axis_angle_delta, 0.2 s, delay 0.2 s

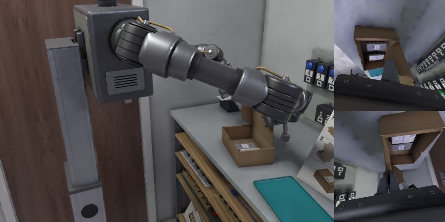R 623 -165 173, 26 73 -63, -96 23 -13, 6. L 623 38 171, 21 -56 -80, 90 -21 39, 0. Base. Camera -162 -1043 707, 33 86 -39, 93 -37 -4

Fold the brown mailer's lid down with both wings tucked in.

right position: -3.4 0.7 -1.8; rotation: -0.27 -0.96 0.00 22.3; gripper: 0.0
left position: -2.9 0.7 -2.9; rotation: -0.40 -0.92 -0.01 1.1
